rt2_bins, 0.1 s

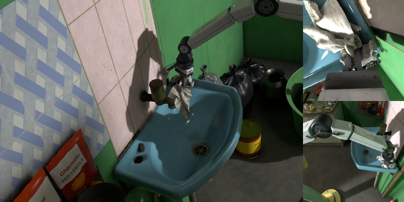R 641 -369 881, 18 -11 -98, 38 -91 17, 5. Camera 932 808 1786, -9 -78 -62, -94 27 -19

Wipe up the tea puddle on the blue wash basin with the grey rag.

0 137 135 128 128 128 128 250
